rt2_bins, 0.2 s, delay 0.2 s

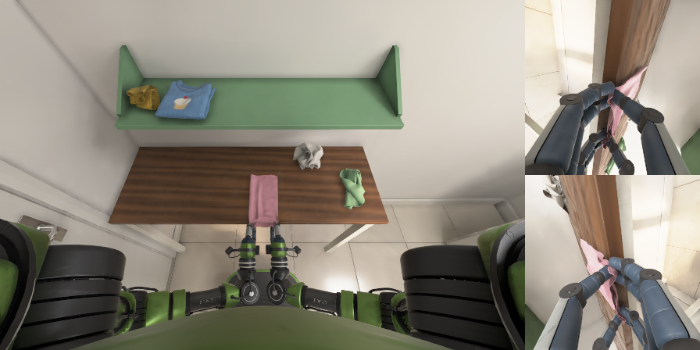R 345 -53 807, 88 4 -47, -47 6 -88, 0, tips 0 -6 146, 12 4 148, -12 6 147. L 342 48 806, 88 -5 -47, 47 6 88, 0, tips 0 4 147, 12 -6 147, -12 -7 148. Base. Camera 99 0 1614, 52 0 -85, 0 -100 0

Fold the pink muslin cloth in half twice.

0 130 128 137 128 139 128 255 128 128 128 128 128 128 128 128 128 131 128 137 130 140 128 255 128 128 128 128 128 128 128 128 128 128 128 128
